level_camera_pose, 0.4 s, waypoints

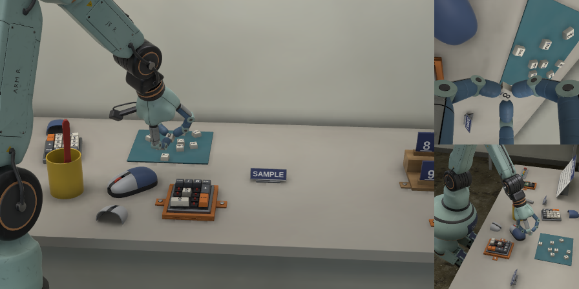R -103 707 1443, 21 90 39, 29 -43 85, 17, tips 0 -17 132, 14 8 132, -15 8 132. Base. Camera 1592, 0 45 89, 100 0 0
R474677611521590539529457585017t500500500i500500500m500500500 B500500500

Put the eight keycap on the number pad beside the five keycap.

R483682586512598516512482598014i499500500m501500500
